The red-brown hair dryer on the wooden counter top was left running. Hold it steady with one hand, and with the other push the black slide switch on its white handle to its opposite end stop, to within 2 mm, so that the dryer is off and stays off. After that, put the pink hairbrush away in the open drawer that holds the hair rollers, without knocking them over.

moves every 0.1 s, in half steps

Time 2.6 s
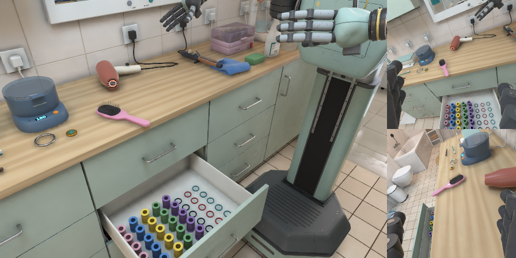C535 R484570550444544430436531570126t500425645i523574647m500574647r477574647e602543617 L561546417425532558566542562126t500576645i523426647m500426647r477426647e665575361

R502502500 L502502500
R500502502
R493502504500502498500
R480504507503508497500
R465508510505512495500
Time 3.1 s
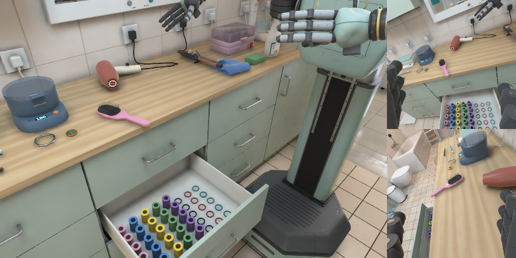C535 R482571551443545432438531572126t500425645i523574647m500574647r477574647e600542617 L561546417425532558566542562126t500576645i523426647m500426647r477426647e665575361

R452512513508516494500e456492503
R438514518508520492500e444490503
R427514519511526490500e430486499
R419514519513530491500e422486497
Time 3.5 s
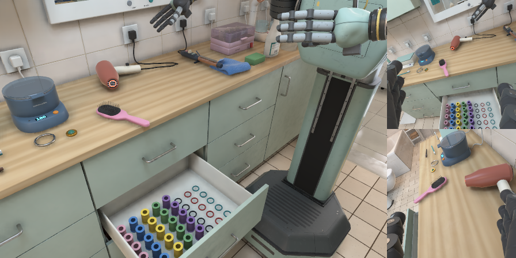C535 R469573555437553444452530582126t500425645i523574647m500574647r477574647e588539618 L561546417425532558566542562126t500576645i523426647m500426647r477426647e665575361

R411516519512532493500e414484491
R405518516512534493500e408488488
R404518513512538495500e400492479
R403518509511540497500e396496472
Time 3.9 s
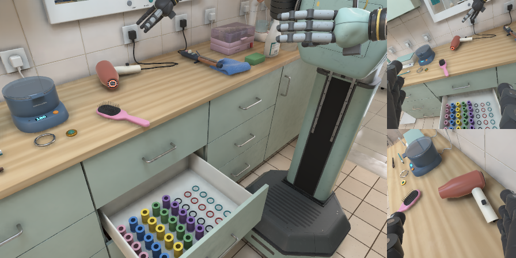C535 R451577558430561462472525593126t500425645i523574647m500574647r477574647e568537615 L561546417425532558566542562126t500576645i523426647m500426647r477426647e665575361

R408520504511540497500e397502466
R416522498511540499500
R422526491510540500500
R429528487510538502500
